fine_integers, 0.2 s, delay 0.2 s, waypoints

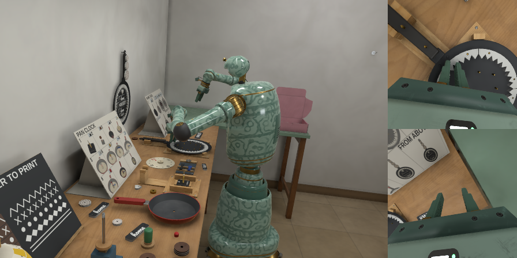R 504 -346 216, 34 -3 -94, -10 -99 0, 44. L 473 155 40, 26 -27 -92, -72 -69 0, 12. Base. Camera -238 1773 631, 32 -90 -28, -93 -36 8
50372,-34591,21581,30752,-1568,5397,4433,47266,15545,4006,27071,-11531,5360,1204,0,0,0

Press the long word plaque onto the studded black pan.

50384,-34596,21552,30736,-1534,5403,4433,45822,9597,8371,26101,-13315,4947,4658,-11,11,5
